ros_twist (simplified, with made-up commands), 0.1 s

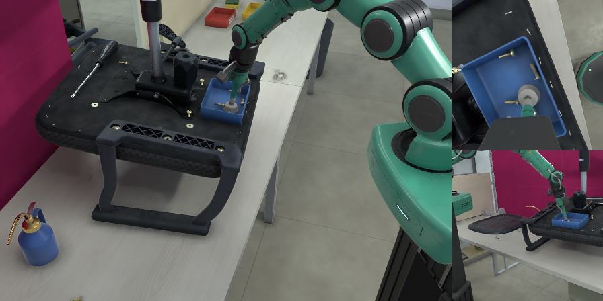R 351 -522 217, 13 -20 -97, -76 61 -23, 40. Camera 545 613 994, -12 -77 -63, -99 16 0

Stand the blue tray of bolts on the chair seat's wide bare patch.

twist: {linear: {x: -0.002, y: 0.007, z: 0.003}, angular: {x: 0.00, y: 0.00, z: 0.00}}
gripper: {position: 0.040}
